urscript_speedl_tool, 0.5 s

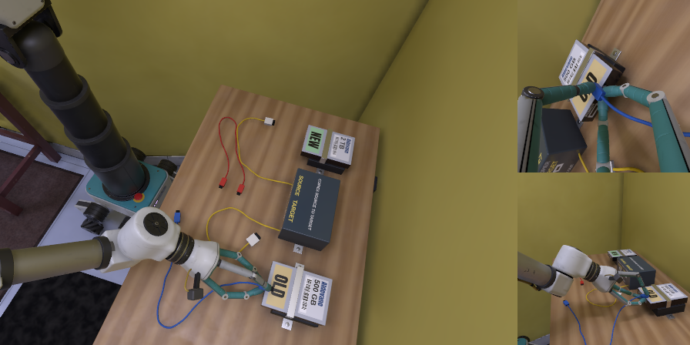R 62 724 100, 79 57 -24, -55 82 16, 7, tips 0 -20 199, 4 1 199, -5 1 199. Camera 781, 7 87 48, 100 -8 0

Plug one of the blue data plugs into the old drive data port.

speedl(in_tool([0.000, 0.015, -0.036, 0.30, 0.00, 0.00]), a=5)
rq_move(252)
set_thumb([0.000, 0.002, -0.001])
set_index([0.001, 0.001, 0.001])
set_middle([-0.001, 0.001, 0.000])
